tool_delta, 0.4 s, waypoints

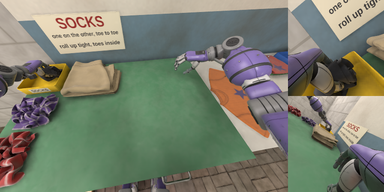R 211 364 435, -36 93 9, -90 -37 22, 41, tips 15 19 124, 21 75 125, 4 75 125, -13 76 122. L -590 411 465, -5 92 39, 14 40 -91, 14, tips 18 -32 125, 20 -62 126, 4 -61 125, -13 -56 122. Base. Head 0 55. Camera 1276, 0 82 57, 100 0 0

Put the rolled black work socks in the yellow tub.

R500500500t500500500i500500500m500500500r500500500 L502484512492499500486t498486496i500509497m500503499r500502500 B500500500
